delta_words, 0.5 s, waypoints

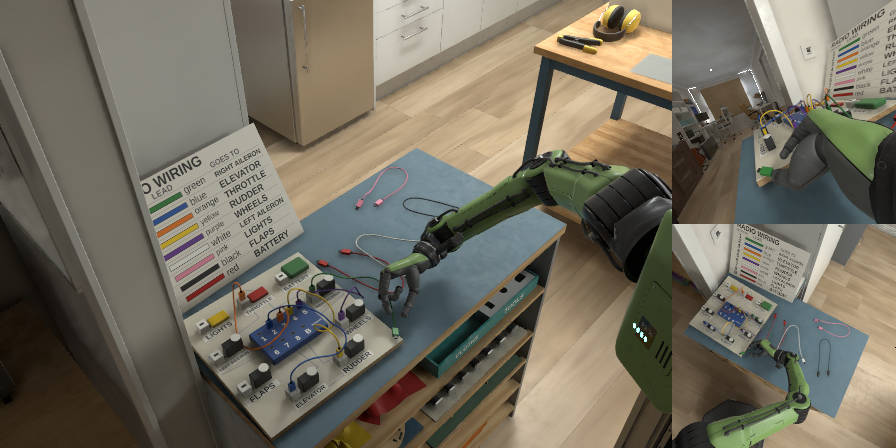R 85 1020 885, -14 48 -87, -97 -26 1, 8, tips 15 30 124, 15 63 125, 7 44 74, -10 40 66. Base. Camera 1941, -3 66 75, 100 4 0

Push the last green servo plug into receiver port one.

R left 3 down 6 near 25 cw 1 open 1t500500500i500500500m500500500r500500500 B500500500
